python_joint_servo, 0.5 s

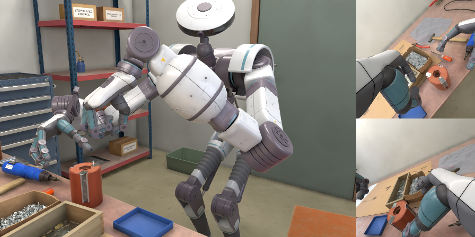R joints 79 35 -36 105 60 -50 67, 840 -25 128, 5 87 -49, 100 -6 0, 111, tips 21 -8 153, 30 123 154, 6 123 155. L joints 99 30 -34 100 51 -104 25, 820 148 203, -9 2 -100, -95 28 10, 3, tips 24 -41 134, 26 -75 136, 9 -54 93. Torso joints 272. Camera 1308 784 442, -75 -62 -24, -64 77 0
right.servo_j([1.382, 0.619, -0.621, 1.824, 1.046, -0.867, 1.171])
right.gripper.move(0.111)
right.move_thumb(0.021, -0.008, 0.153)
right.move_index(0.030, 0.123, 0.154)
right.move_middle(0.006, 0.123, 0.155)
left.servo_j([1.735, 0.526, -0.602, 1.748, 0.893, -1.808, 0.442])
left.gripper.move(0.003)
left.move_thumb(0.024, -0.041, 0.134)
left.move_index(0.026, -0.075, 0.136)
left.move_middle(0.009, -0.054, 0.093)
torso.move(0.272)

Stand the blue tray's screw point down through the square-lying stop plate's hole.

finish()
